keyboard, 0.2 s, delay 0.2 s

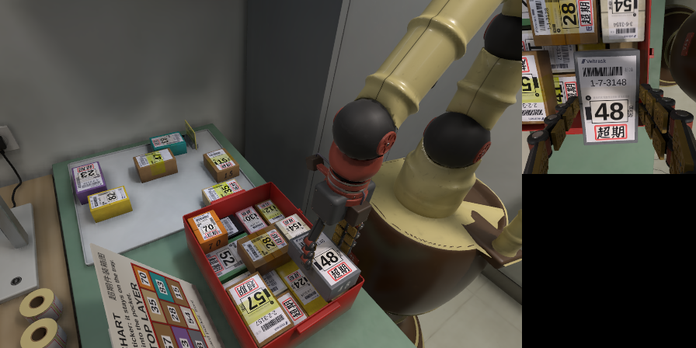R 151 494 358, 0 100 0, 85 0 53, 77. Base. Camera 672, 3 65 76, 100 -5 0

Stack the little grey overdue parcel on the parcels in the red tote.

> f20 x5
